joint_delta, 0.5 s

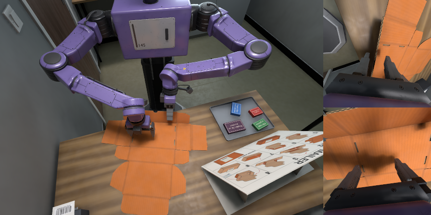R joints 89 30 76 97 -66 -90 99, 492 -80 883, 0 0 -100, 10 99 0, 94. L joints 85 36 76 128 -98 -95 29, 406 56 894, 37 -4 -93, 92 -11 37, 42. Torso joints 771. Base. Camera 839 37 1579, -57 -2 -82, 3 100 -5

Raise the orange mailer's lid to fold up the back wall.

R521666588572509577398500 L499500500499499501498458 T501 B500500500
